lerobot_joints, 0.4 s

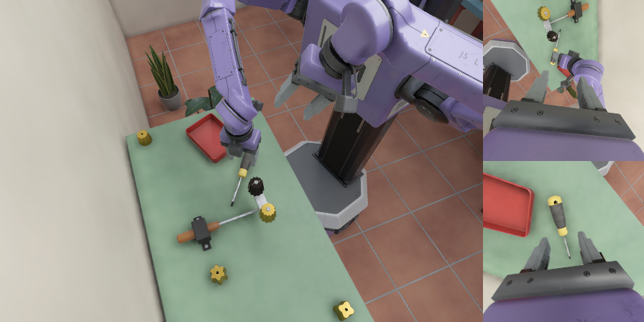R joints 119 11 59 91 -33 -81 54, 471 4 99, -5 1 -100, -56 83 3, 56. L joints 146 50 76 113 -25 -95 -43, 411 106 368, 29 -31 -91, 64 -65 42, 56. Torso joints 676. Base. Camera 713 376 823, -27 -43 -86, -81 58 -3
{"right_j1.pos": 119.2, "right_j2.pos": 10.8, "right_j3.pos": 59.2, "right_j4.pos": 91.0, "right_j5.pos": -33.3, "right_j6.pos": -81.3, "right_j7.pos": 54.3, "right_grip.pos": 59, "left_j1.pos": 146.2, "left_j2.pos": 50.0, "left_j3.pos": 76.0, "left_j4.pos": 113.5, "left_j5.pos": -24.5, "left_j6.pos": -95.1, "left_j7.pos": -42.6, "left_grip.pos": 60, "t1.pos": 675.7, "forward.pos": 0.0, "left.pos": 0.0, "turn_left.pos": 0.0}

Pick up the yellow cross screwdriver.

{"right_j1.pos": 117.5, "right_j2.pos": 11.3, "right_j3.pos": 59.1, "right_j4.pos": 93.3, "right_j5.pos": -39.6, "right_j6.pos": -78.2, "right_j7.pos": 52.9, "right_grip.pos": 59, "left_j1.pos": 146.2, "left_j2.pos": 50.0, "left_j3.pos": 76.0, "left_j4.pos": 113.6, "left_j5.pos": -24.6, "left_j6.pos": -95.1, "left_j7.pos": -42.6, "left_grip.pos": 60, "t1.pos": 675.9, "forward.pos": 0.0, "left.pos": 0.0, "turn_left.pos": 0.0}
